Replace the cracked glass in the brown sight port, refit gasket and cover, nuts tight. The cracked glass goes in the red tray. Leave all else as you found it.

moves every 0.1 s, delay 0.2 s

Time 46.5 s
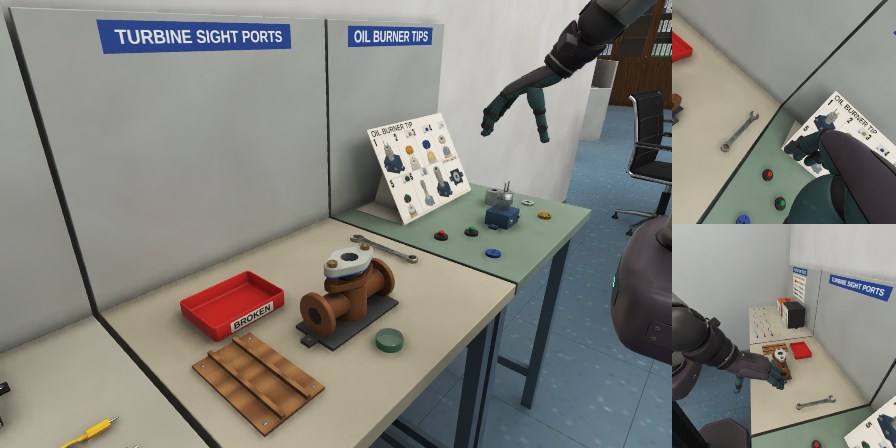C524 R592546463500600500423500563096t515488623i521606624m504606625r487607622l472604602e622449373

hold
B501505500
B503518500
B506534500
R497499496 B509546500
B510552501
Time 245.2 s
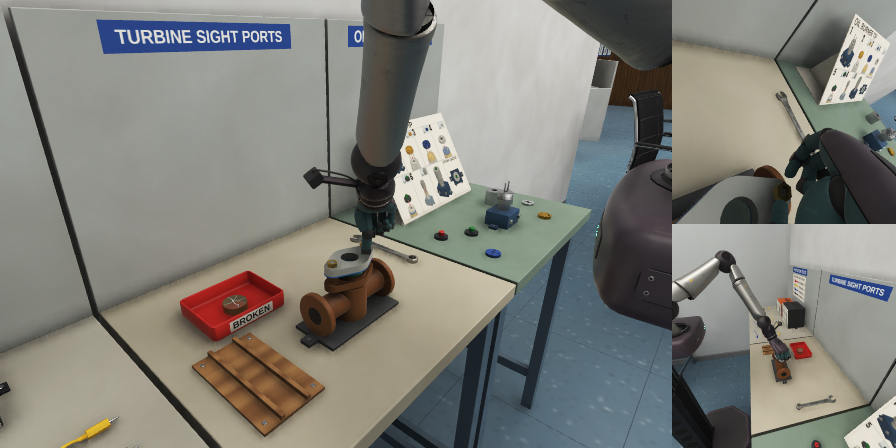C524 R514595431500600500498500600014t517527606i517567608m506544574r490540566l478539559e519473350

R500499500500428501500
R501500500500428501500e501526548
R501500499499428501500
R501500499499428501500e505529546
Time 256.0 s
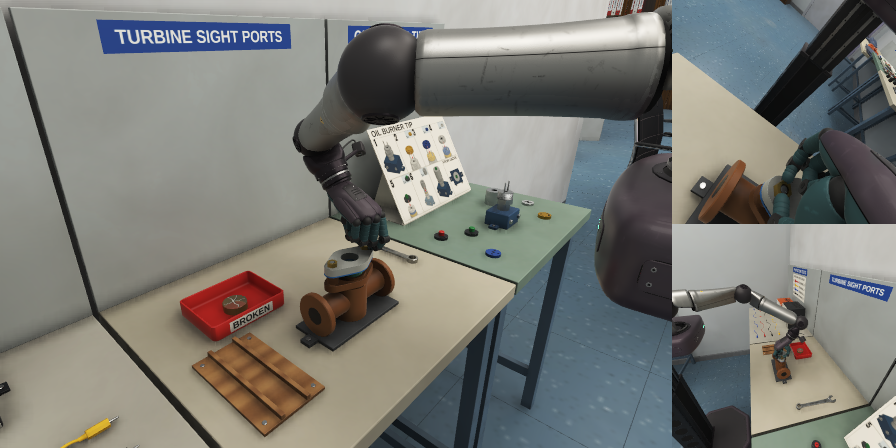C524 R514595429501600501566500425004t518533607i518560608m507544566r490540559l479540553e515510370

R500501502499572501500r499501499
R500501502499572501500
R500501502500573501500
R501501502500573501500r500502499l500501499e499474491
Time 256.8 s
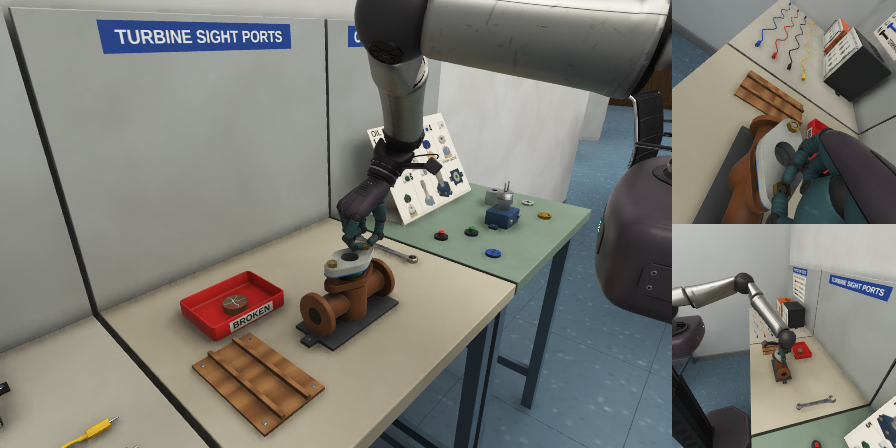C524 R513595430500600500415500447005t520532607i518559609m507545563r490543556l478542551e519494378

R502501501500572500500e494475456
R502501500500572500500
R502501500500572500500e498479451
R502501500500573500500t500522486i505478484
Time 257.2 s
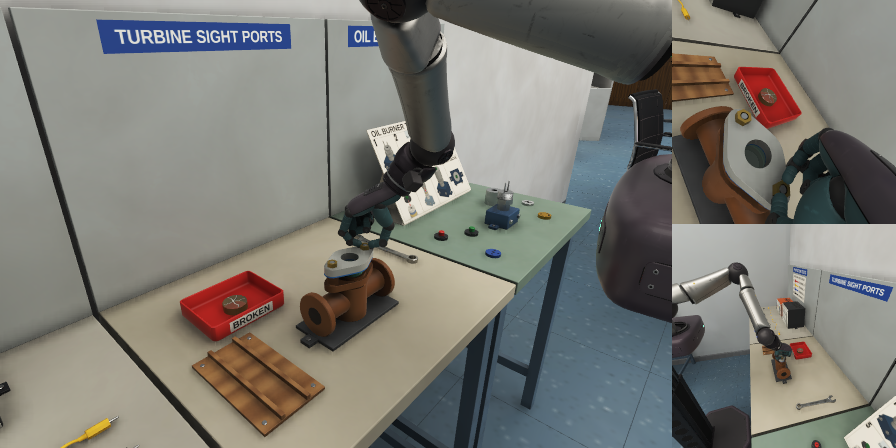C524 R514595431500600500405500530005t520532607i518559609m507545563r490543556l478542551e517484366

R502502499500573501500
R502501499500573501500
R502502499500572500500
R502502499500572500500e500500504
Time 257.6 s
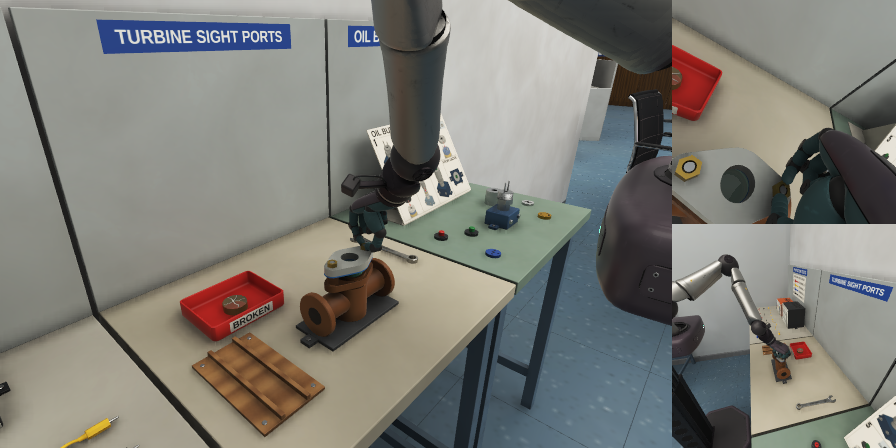C524 R514595431500600500462500592005t519532607i518559609m507545563r490543556l478542551e517476351

R501502498499570500500
R501501498499565500500
R501501498499559500500
R501502498499552500500
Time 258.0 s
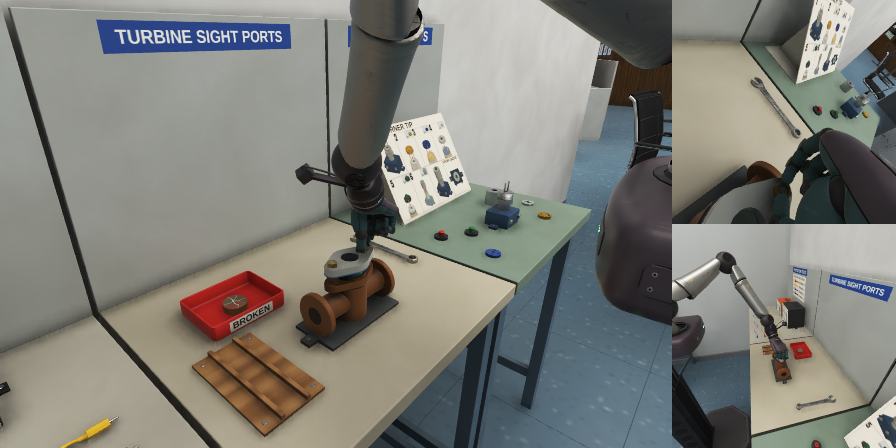C524 R514595430499600501545499589005t517532607i518559609m507545563r490543556l478542551e518474351

R500502498499544500500
R500501498499537500500
R501502498499530500500
R501502498499524500500
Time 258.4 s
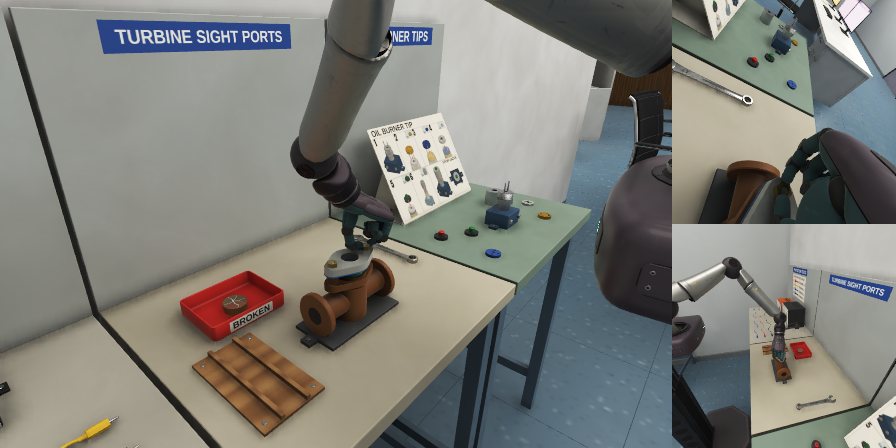C524 R514595430500600501590500544005t516532607i518559609m507545563r490543556l478542551e517480358

R501502498499519500500
R501502498499515500500
R501502498500510500500
hold
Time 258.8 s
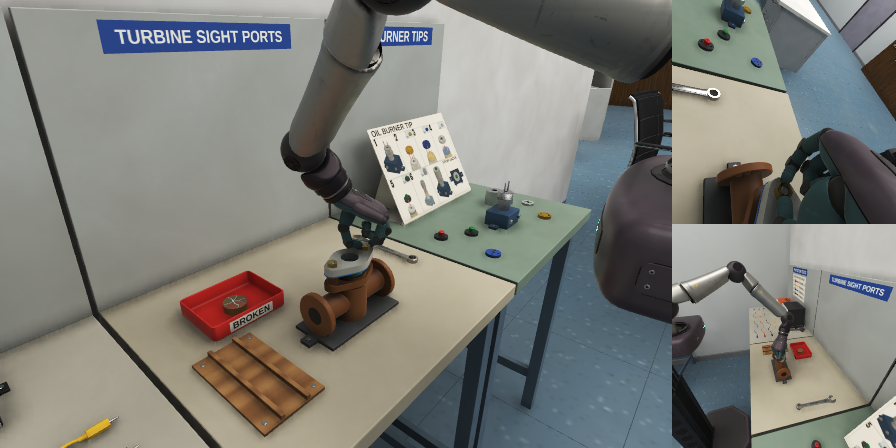C524 R514595430500600500599500514005t513532607i519560609m507545563r490543556l478542551e517484364

hold
R501502497t509522485i504477483
hold
hold
R501499500500500500500
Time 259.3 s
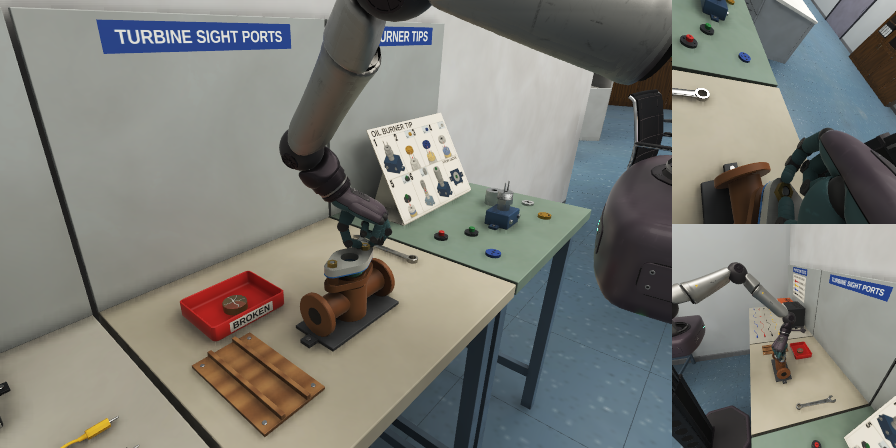C524 R514595430500600501600500506005t512533607i519560609m507545563r490543556l478542551e517485366

hold
Rt510522485
hold
R501499500500500500500
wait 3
R501501499499496501500t508517491i502483489
R501502497499489501500t503505497i501494497
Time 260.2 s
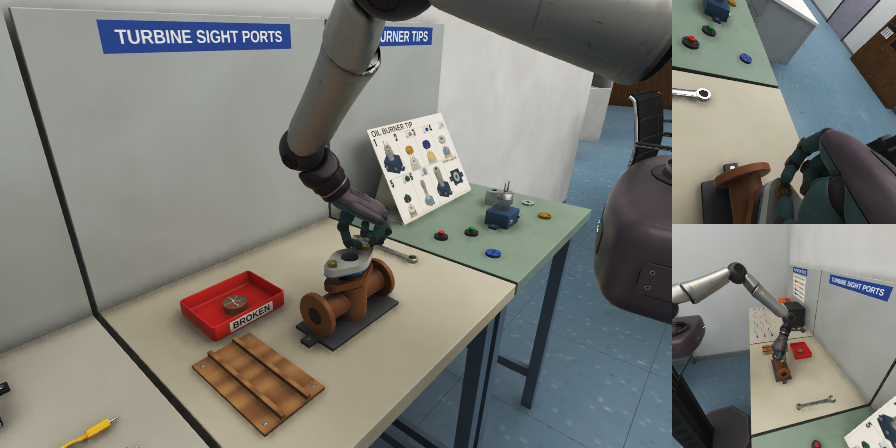C524 R514595430501600501600499508005t512532608i519560610m507545563r490543556l478542551e517485365

R501502497499483501500t500499500i500501500
R501501498499480500500t498496500i499504500
R501498498499485500500t499494500i499507500m500500501
R502494499t501491501i498510499m500499505r500499502l500499501
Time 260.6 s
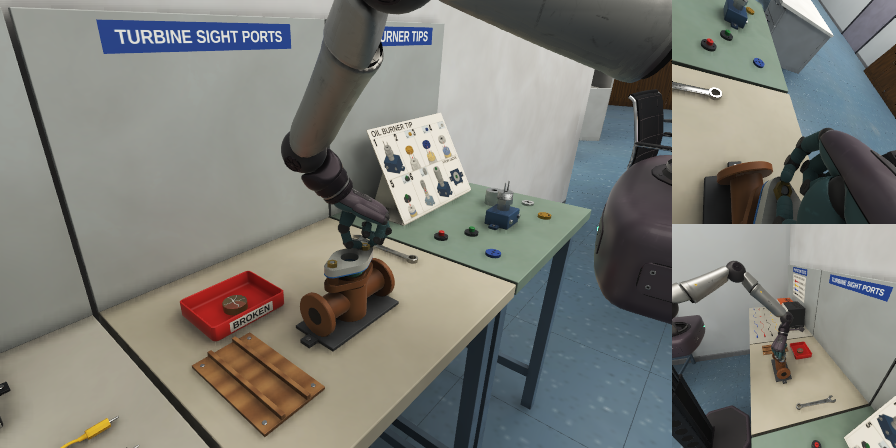C524 R514595430500600500598500521006t513532607i520561609m507545563r490543556l478542551e517483363

R502488500t503496499i498506498m500500506r500498506l501498505
R502484501t503497499i498504499m500500506r500498504l501497505
R501478500t501489503i498513505m500500505r500498506l501498505
R502473500t500485510i498515510m500499504r500499505l500500503
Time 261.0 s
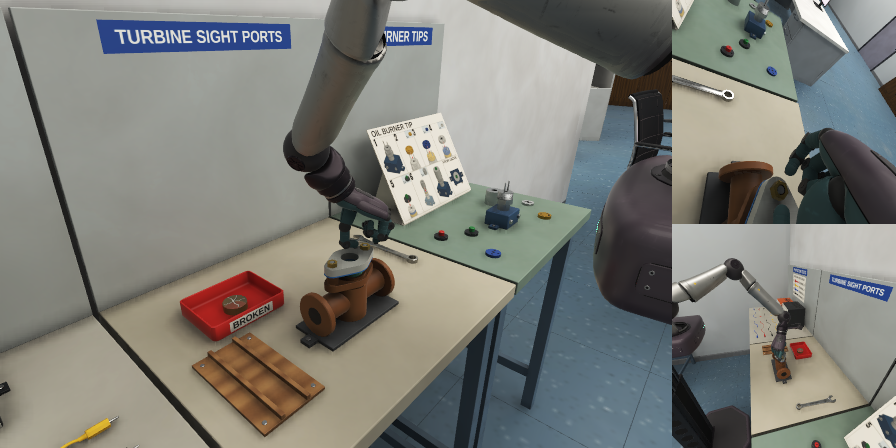C524 R514593429500600500595500531018t514524607i517570608m507544569r490542560l478540554e517481361

R502465500t499488509m500499503l500501503
R502460500r500500502l500500502
R501460500t500498502r500500501
R501466500t500499501
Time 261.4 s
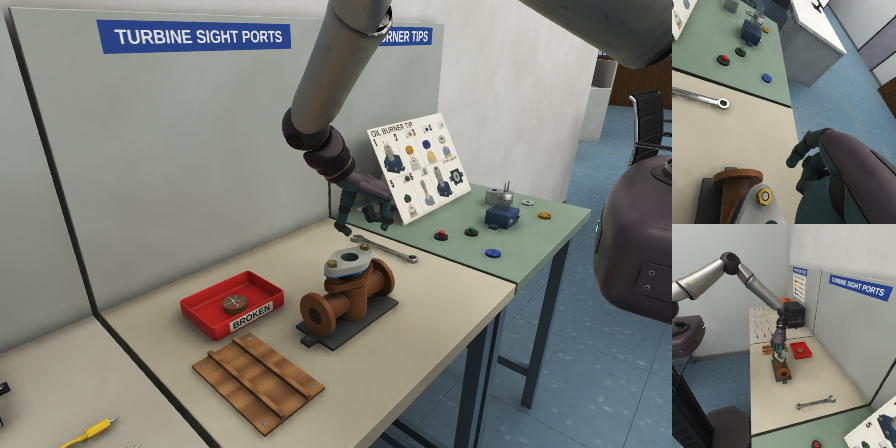C524 R514583429500600500595500531040t514509616i515585618m507543574r490540565l478540558e519474359

R502475500t501500500
R501483500
R502491500
hold
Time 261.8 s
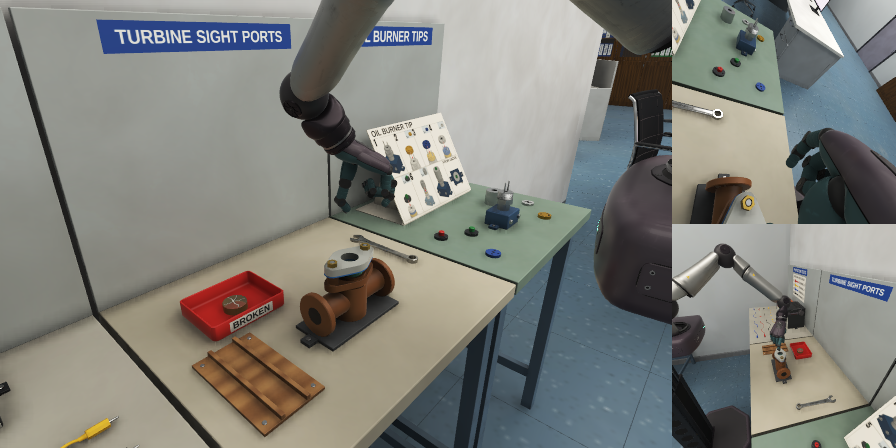C524 R514571429500600500595500531041t515508617i515585618m507543574r490540566l478539559e523466356

hold
hold
hold
hold
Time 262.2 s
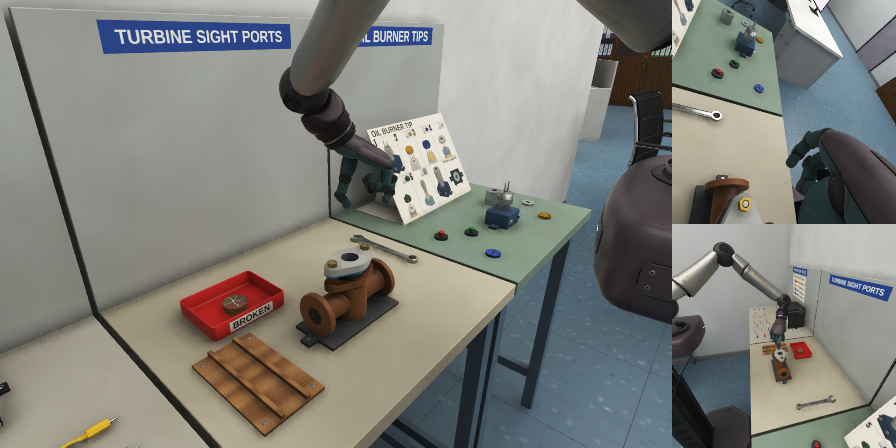C524 R514570429500600500595500531041t515509617i515585618m507543574r490540566l478539559e523465356

hold
hold
hold
hold
